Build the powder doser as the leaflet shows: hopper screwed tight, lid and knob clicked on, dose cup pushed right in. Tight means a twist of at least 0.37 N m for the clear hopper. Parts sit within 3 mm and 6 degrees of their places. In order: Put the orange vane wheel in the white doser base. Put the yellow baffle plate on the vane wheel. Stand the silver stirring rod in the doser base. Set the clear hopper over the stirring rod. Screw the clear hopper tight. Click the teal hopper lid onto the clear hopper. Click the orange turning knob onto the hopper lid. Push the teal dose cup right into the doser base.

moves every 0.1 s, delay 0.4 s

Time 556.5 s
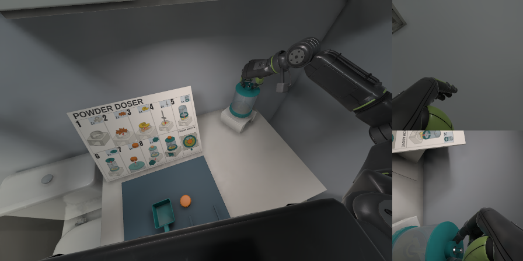C553 R552591375512591540407497535013t513524624i515560626m507545563r490543556l478542551e615563292 L351518279538482591589534469096t515512623i521394624m504394625r487393622l472396602e386604214 E490553

R489485481500490500500t502479499i500525499m500499506r500498506l501498505
R481498466500483499500i500525499m500499504r500499504l501497504
R476511455500478499500t501489500m499500506r500497504l500499504
R473517450499474500500t500498500i500506500m499500506r500498504l500500503
R472520449499473500500
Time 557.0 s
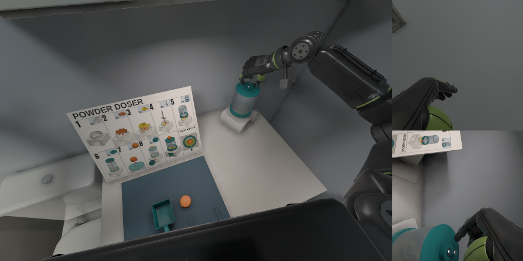C553 R551586373511591541405497532027t513516624i515571626m507545564r490542557l478542552e615562292 L351518279538483591589534469096t515512623i521394624m504394625r487393622l472396602e386604214 E490553

R471521449499473499500t500501500m500499503
R471521450499474499500r500501502l500500501
R471521450499473500500
R471521450499473500500l501500501e494507506
R471520450499474499500e491510510
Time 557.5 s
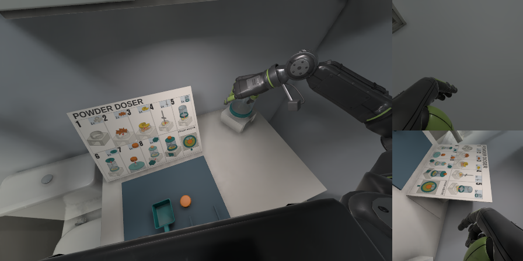C553 R537594349494591542401499488051t515502624i515592625m506544573r490539564l478540557e619563287 L351518279538482591589534469096t515512623i521394624m504394625r487393622l472396602e386604214 E490553

R471520450499474499500e487515513
R471521450498473499500l500499501
R471520450499473500500
R471520451499474500500
R471521451499474499500
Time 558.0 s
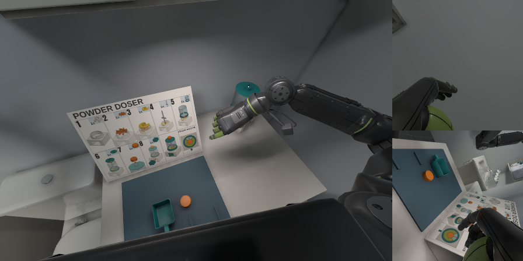C553 R520605321477591534418501443051t515502624i515592625m506543574r490540566l479540559e617568289 L351518279538482591589534469096t515512623i521394624m504394625r487393622l472396602e386604214 E490553

R471520452499474499500
R473519454499476499500
R476517459499478500500
R480515466499482500500
R485514475500486500500e471512509
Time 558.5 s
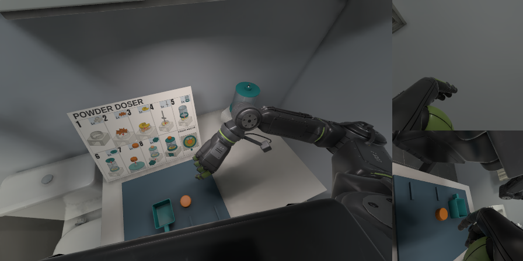C553 R504617294466592518456501410051t515502624i515592625m506543574r490540566l479539559e603580299 L351518279538482591589533469096t515512623i521394624m504394625r487393622l472396602e386604214 E490553

R491514483500491500500
R495514490500495500500
R498509495
hold
hold
